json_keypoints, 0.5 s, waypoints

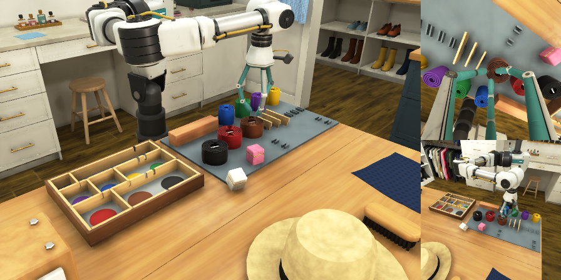R 517 -77 83, -1 0 -100, -27 -96 1, 24, tips 0 -18 200, 16 10 200, -16 9 199. Base. Camera 937 -999 543, -47 73 -49, 84 54 -1
{"arm": {"points": [518.9, -76.4, 203.1, 523.1, -55.8, 83.0, 511.2, -97.8, 83.3], "thumb": [0.0, -17.6, 199.6], "index": [16.1, 9.7, 199.9], "middle": [-15.8, 9.2, 199.5]}, "base": [0.0, 0.0, 0.000]}

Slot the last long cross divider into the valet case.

{"arm": {"points": [550.4, 18.7, 185.6, 555.8, 39.8, 65.6, 544.0, -2.1, 65.6], "thumb": [0.0, -17.8, 199.3], "index": [15.8, 9.5, 199.8], "middle": [-15.8, 9.1, 199.5]}, "base": [0.1, 0.1, 0.000]}
